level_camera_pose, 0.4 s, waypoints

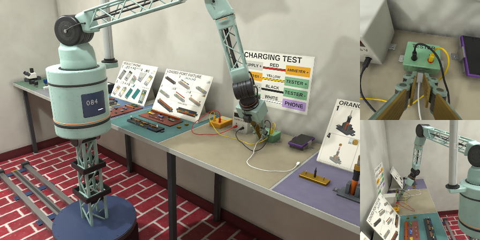R 413 624 1489, 39 83 40, 71 0 -70, 15. Base. Camera 670, 0 34 94, 100 1 0
R603656622539583540571500430015 B500500500

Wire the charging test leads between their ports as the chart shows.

R605656624539583540571500430000
